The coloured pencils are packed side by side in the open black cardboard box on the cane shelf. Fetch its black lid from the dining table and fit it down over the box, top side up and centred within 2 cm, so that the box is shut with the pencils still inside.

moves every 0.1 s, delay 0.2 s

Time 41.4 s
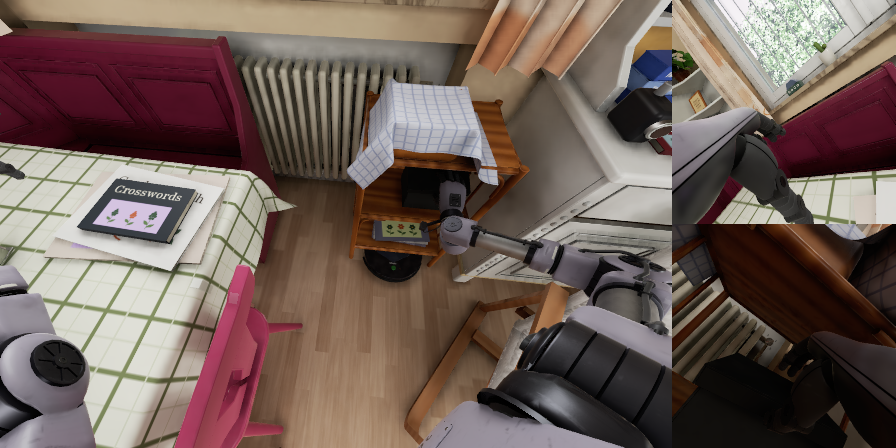C560 R587661381509558581507418557058t514510625i524583626m505583626r486583622l464583610e631608279 L342578338479582553534557425096t515512623i526395624m505394625r484394622l460398603e418573242 E463560

R500500504
R496500498
R489501492
R479502490
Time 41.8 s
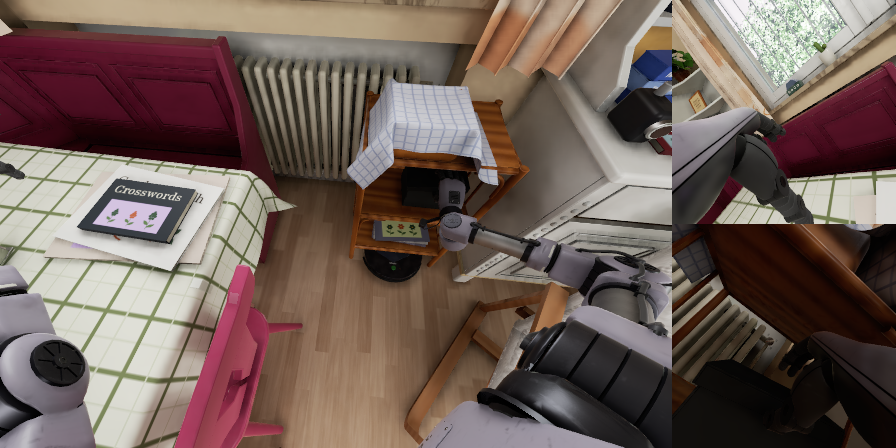C560 R587661383509558581507418557058t515510625i524583626m505583626r486583622l464583610e630609279 L342578338479582553534557425096t515512623i526395624m505394625r484394622l460398603e418573242 E463560

R468502494501500500500
R460501500502500500500
R456501503
R457501506502499500500
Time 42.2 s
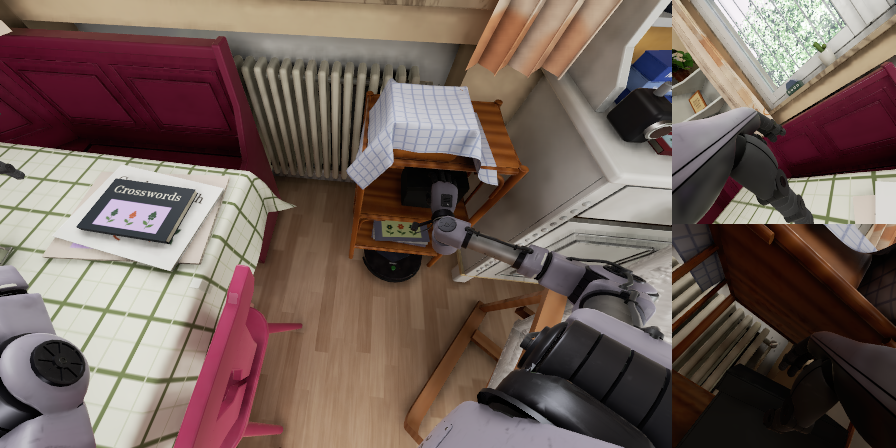C560 R577661380509557582507418556057t515511625i524583626m505583626r486583622l464583610e624621275 L342578338479582553534557425096t515512623i526395624m505394625r484394622l460398603e418573242 E463560

R461500508502499500500
R473500516503500500500
R490500528503500500500
R502500536504500499500
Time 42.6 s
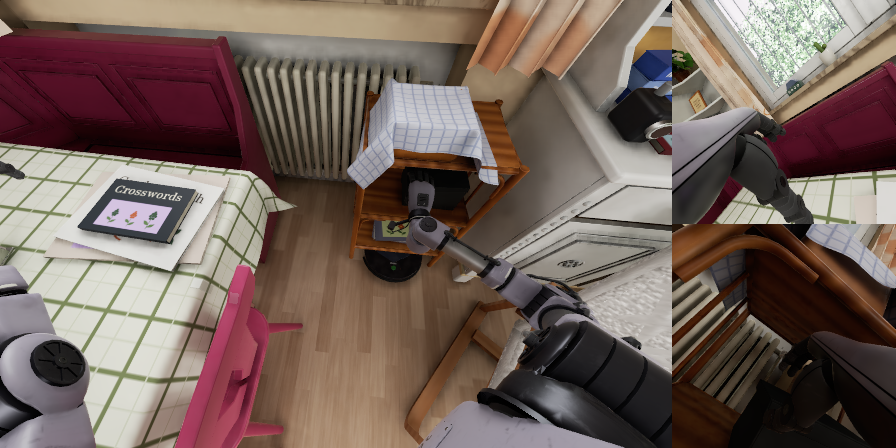C560 R560662383509555583506416554057t515511625i524583626m505583626r486583622l464583610e609636272 L342578338479582553534557425096t515512623i526395624m505394625r484394622l460398603e418573242 E463560

R508499536
R509500527502500500500
R510500515
R510500506
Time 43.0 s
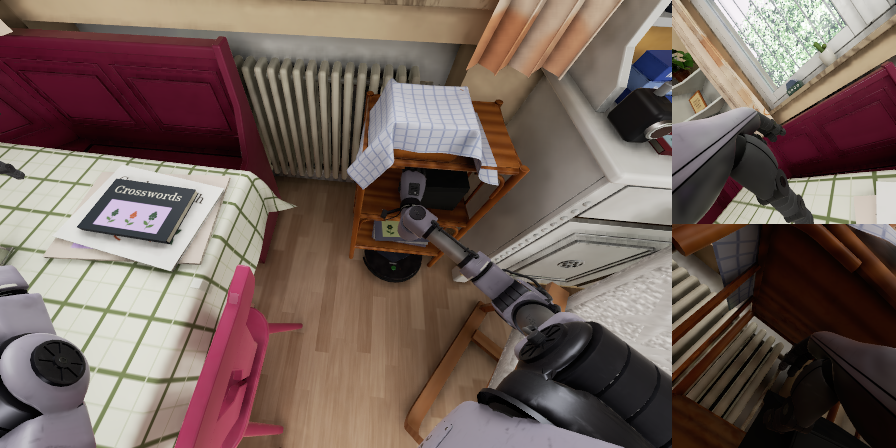C560 R560662397510551585506414551057t515511625i524583626m505583626r486583622l464583610e602638279 L342578338479582553534557425096t515512623i526395624m505394625r484394622l460398603e418573242 E463560

R510500502
R510500500
R509500499
R506500499t499500500
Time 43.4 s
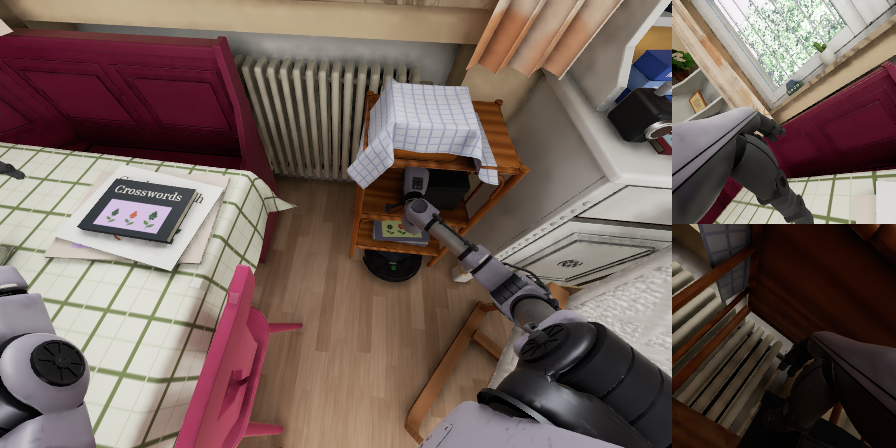C560 R564661400510550586506414550057t515511625i524583626m505583626r486583622l464583610e604636280 L342578338479582553534557425096t515512623i526395624m505394625r484394622l460398603e418573242 E463560

R504500500
hold
hold
R500500500
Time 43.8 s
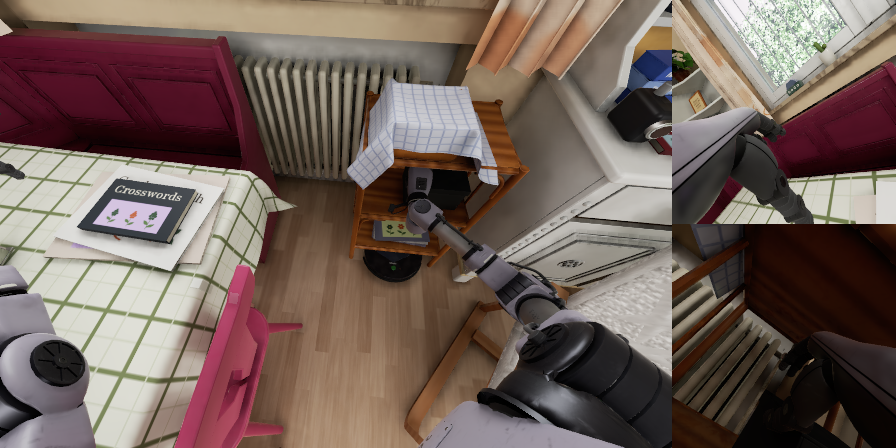C560 R566662400510550586506414550057t515511625i524583626m505583626r486583622l464583610e605635280 L342578338479582553534557425096t515512623i526395624m505394625r484394622l460398603e418573242 E463560

hold
hold
R501500499
Rt499500499
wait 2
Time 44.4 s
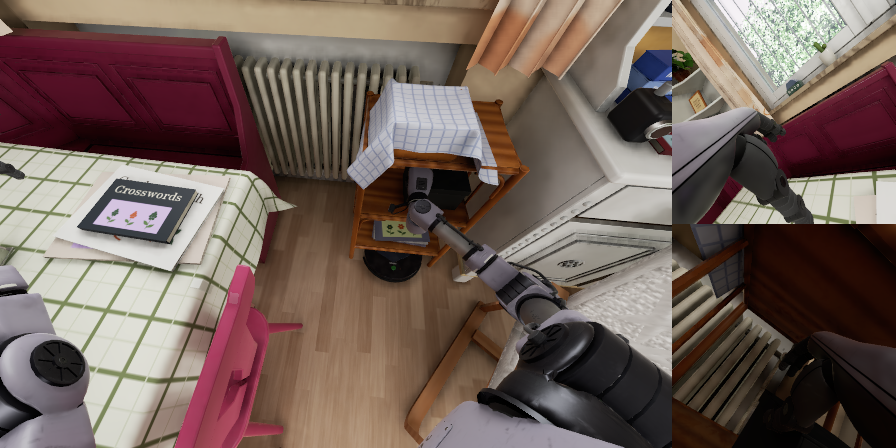C560 R566662399510550586506414550057t515511625i524583626m505583626r486583622l464583610e606635280 L342578338479582553534557425096t515512623i526395624m505394625r484394622l460398603e418573242 E463560

hold
R498491500
R496483499499500500500
R500481499
R507485499499501500500t500500501
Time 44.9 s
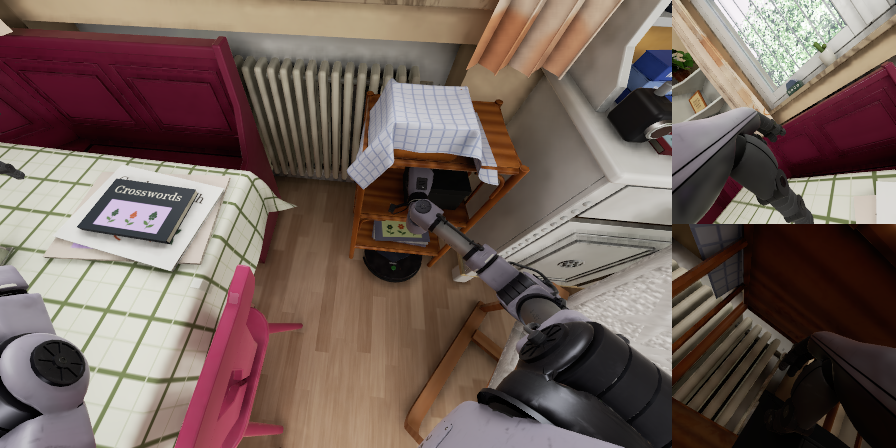C560 R566659399510550586506414550057t515511624i524583626m505583626r486583622l464583610e607633281 L342578338479582553534557425096t515512623i526395624m505394625r484394622l460398603e418573242 E463560

R520492498499501500500
R531497496499500500500
R538499496
R540499496499500500500
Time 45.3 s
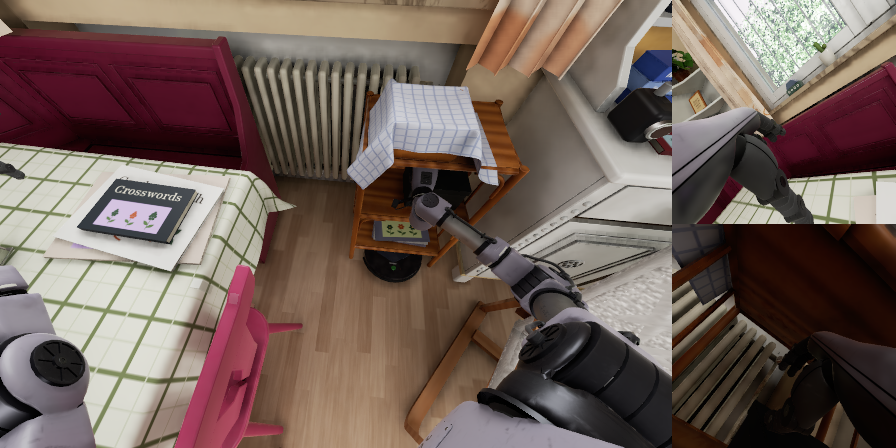C560 R571654398511552585507414551057t514511625i524583626m505583626r486583622l464583610e616625282 L342578338479582553534557425096t515512623i526395624m505394625r484394622l460398603e418573242 E463560

R538500496
R534501497
R524503498
R514506498
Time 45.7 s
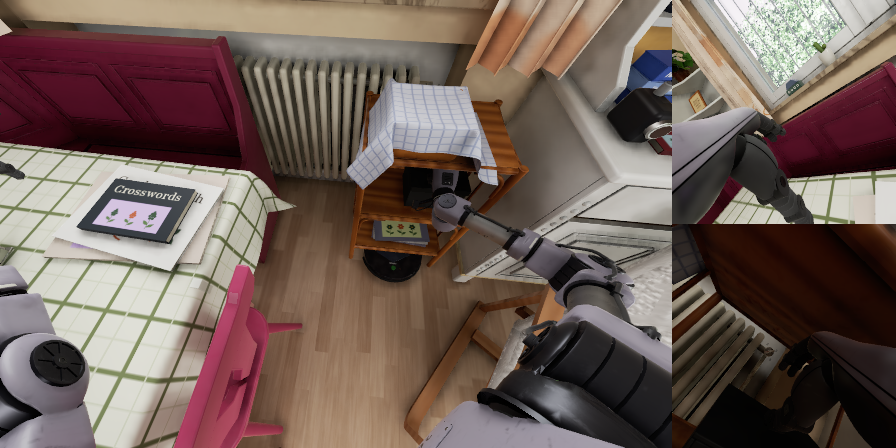C560 R587654397510553584506415552057t514511625i524583626m505583626r486583622l464583610e626612284 L342578338479582553534557425096t515512623i526395624m505394625r484394622l460398603e418573242 E463560

R506509499
R503510499
R501506499499500500500
R501503500t500496500
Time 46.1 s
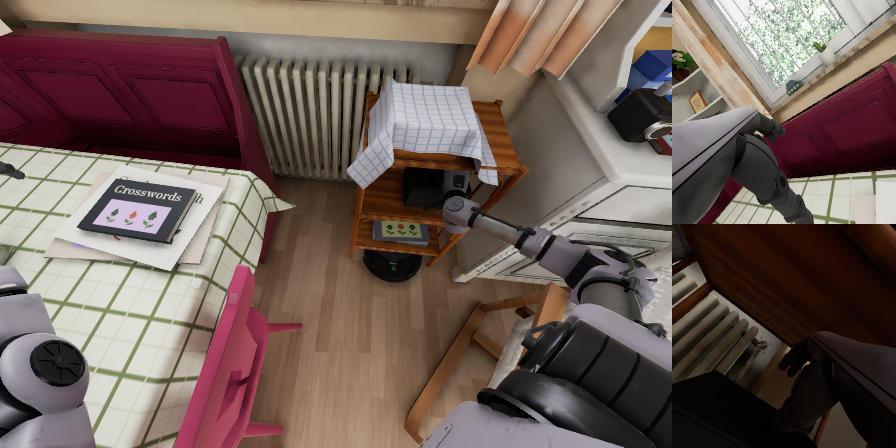C560 R593657396510553584506415552055t515513625i524583626m505583626r486583622l464583610e627612283 L342578338479582553534557425096t515512623i526395624m505394625r484394622l460398603e418573242 E463560

Rt500493500
hold
R500501499t499492500
R499495495t499491500
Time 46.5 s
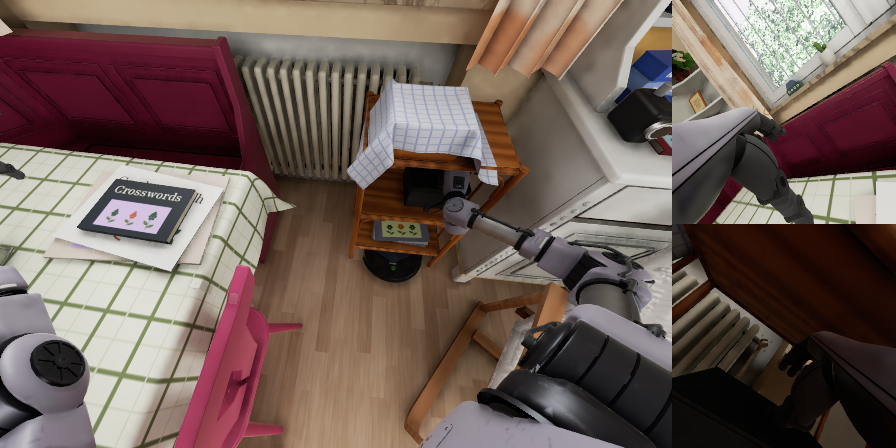C560 R593657396510553584507415553053t516515624i524583626m505583626r486583622l464583610e627612283 L342578338479582553534557425096t515512623i526395624m505394625r484394622l460398603e418573242 E463560

R498489489t499490500
R494488480
R490491472499500500500t500501500
R485495465497500500500t500504500
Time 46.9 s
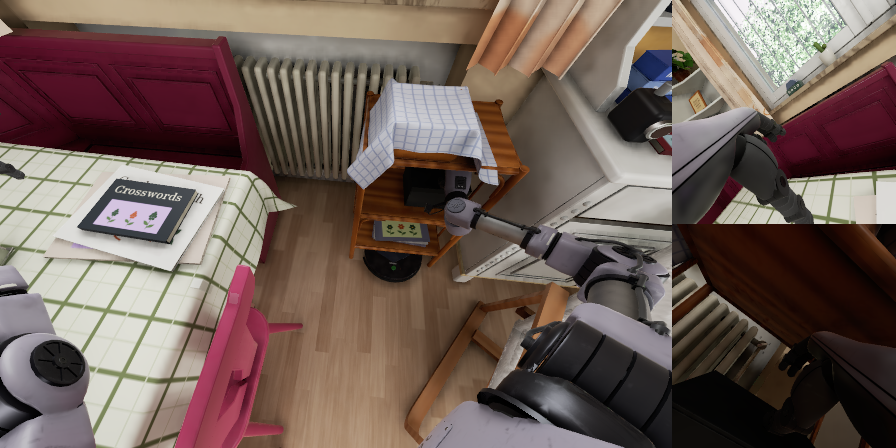C560 R592654392510553584506415553062t515506625i524583626m505583626r486583622l464583610e630605284 L342578338479582553534557425096t515512623i526395624m505394625r484394622l460398603e418573242 E463560

R482497460497500500500t500501500i500504500m500504500r500504500l499504500
R480498458497500500500t500495500i501507500m500508500r499508500l499506499
R478500459497500500500t500491500i501510500m500511500r499511500l498508498
R473500459496500501500t500489500i501511500m500511500r499511500l498509497
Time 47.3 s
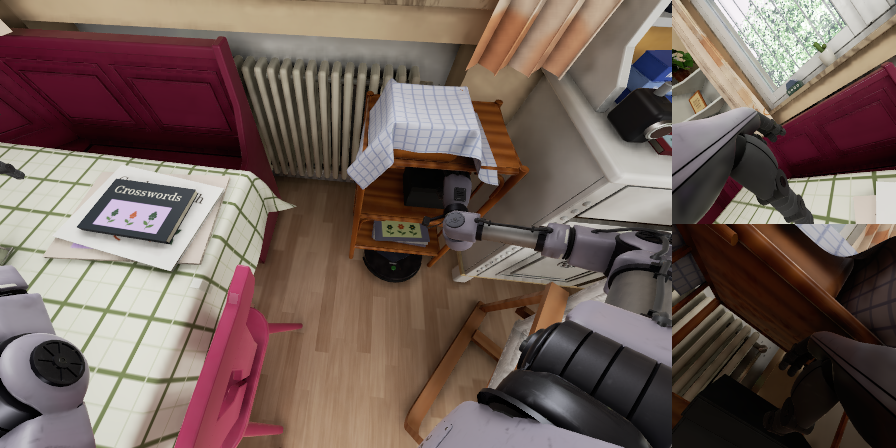C560 R585652376510556582507417556064t515507625i524586626m505586626r486586622l463587609e633595286 L342578338479582553534557425096t515512623i526395624m505394625r484394622l460398603e418573242 E463560

R469501459496501501500t500489500i501511500m500511500r499510500l498509496
R465501458496500501500t500489499i501508500m500511500r499509500l498508496
R464502459496500500500t501491498i501507499m500510499r499508500l499506497
R464502458496500500500i501505499r499507500
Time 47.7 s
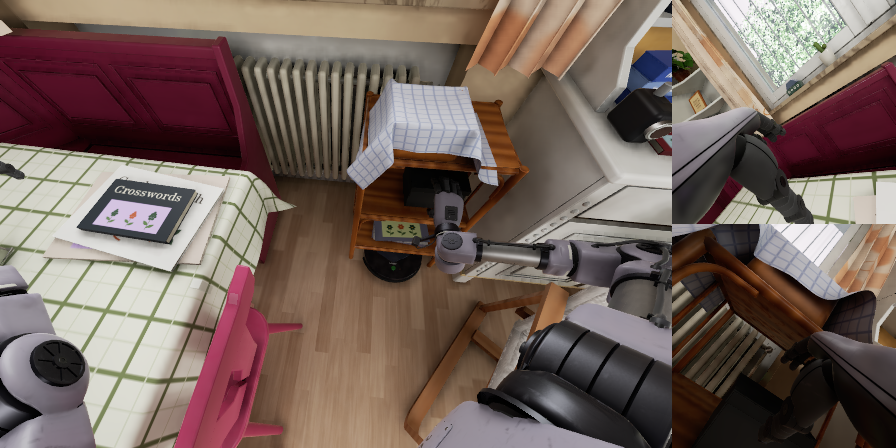C560 R573653358510561579508421560093t514493624i525600626m505600626r484600622l462596606e634603278 L342578338479582553534557425096t515512623i526395624m505394625r484394622l460398603e418573242 E463560

R467502461497500501500m500503500
R479500476t500499500
hold
R500500502500499500500
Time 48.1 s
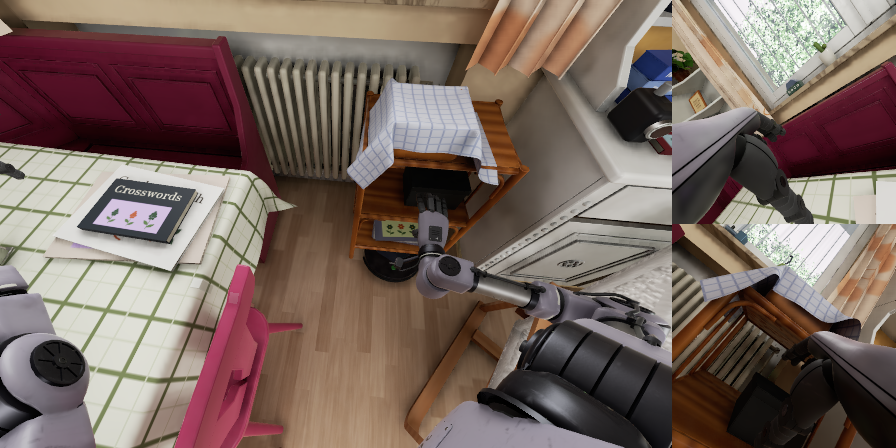C560 R560653343510564576509423564096t515488623i526604625m505607625r484607622l460602603e629622260 L342578338479582553534557425096t515512623i526395624m505394625r484394622l460398603e418573242 E463560

R501500503
hold
hold
hold
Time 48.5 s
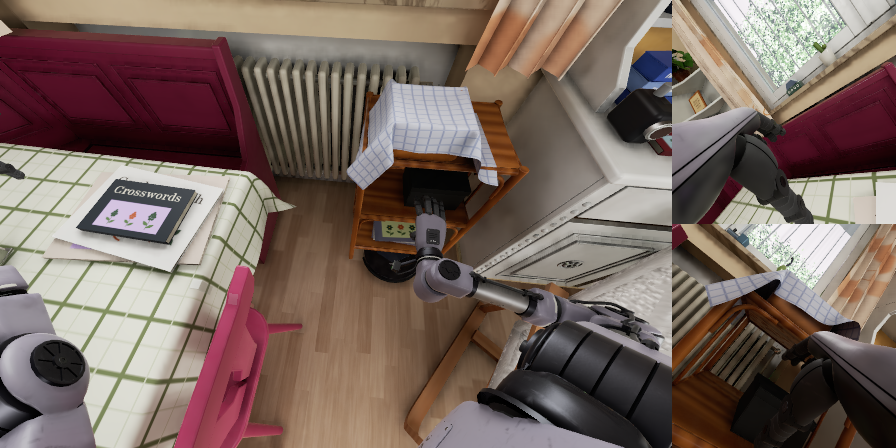C560 R560653343510564576508423564096t515488623i526604625m505607626r484607622l460602603e629622259 L342578338479582553534557425096t515512623i526395624m505394625r484394622l460398603e418573242 E463560

hold
hold
hold
hold
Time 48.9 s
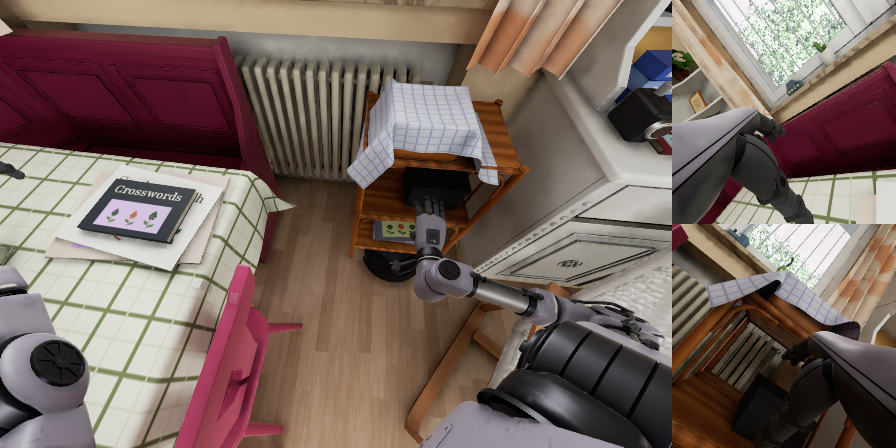C560 R560653343510564576508423564096t515488623i526604625m505607626r484607622l460602603e629622259 L342578338479582553534557425096t515512623i526395624m505394625r484394622l460398603e418573242 E463560

hold
hold
hold
hold
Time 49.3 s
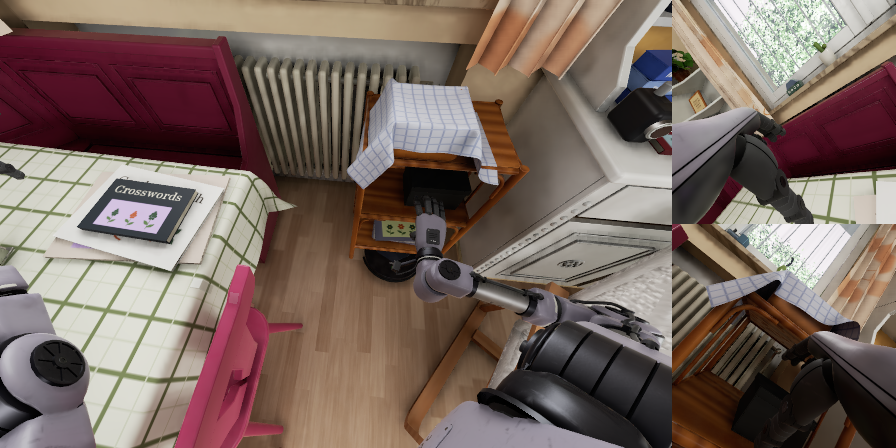C560 R560653343510564576508423564096t515488623i526604625m505607626r484607622l460602603e629622259 L342578338479582553534557425096t515512623i526395624m505394625r484394622l460398603e418573242 E463560

hold
hold
hold
hold
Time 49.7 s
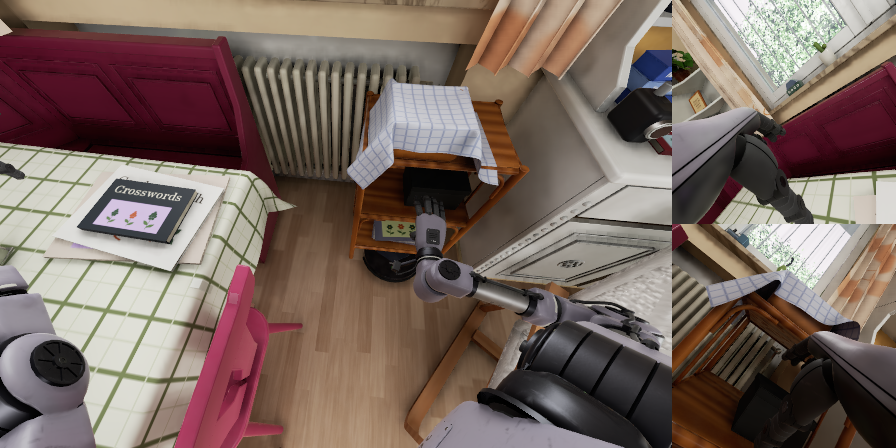C560 R560653343510564576508423564096t515488623i526604625m505607626r484607622l460602603e629622259 L342578338479582553534557425096t515512623i526395624m505394625r484394622l460398603e418573242 E463560

done
